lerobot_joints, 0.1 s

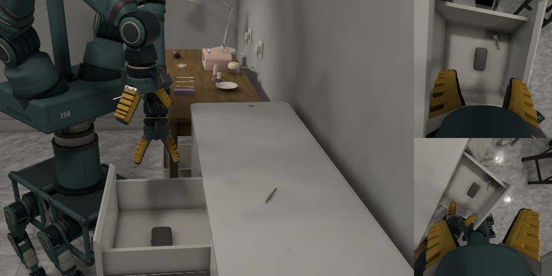R joints -9 37 -7 89 -19 57 15, 601 -172 983, 0 0 -100, 0 -100 0, 87. L joints -30 59 -12 107 -6 4 -17, 528 -68 795, 24 -24 -94, -71 -70 0, 73. Torso joints 75. Camera 1301 -801 1363, -57 70 -42, 77 64 2
{"right_j1.pos": -9.5, "right_j2.pos": 37.3, "right_j3.pos": -7.0, "right_j4.pos": 89.1, "right_j5.pos": -19.0, "right_j6.pos": 56.7, "right_j7.pos": 14.7, "right_grip.pos": 100, "left_j1.pos": -30.3, "left_j2.pos": 58.9, "left_j3.pos": -12.1, "left_j4.pos": 107.3, "left_j5.pos": -6.0, "left_j6.pos": 4.0, "left_j7.pos": -17.1, "left_grip.pos": 84, "t1.pos": 74.9}

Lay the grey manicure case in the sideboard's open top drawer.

{"done": true}
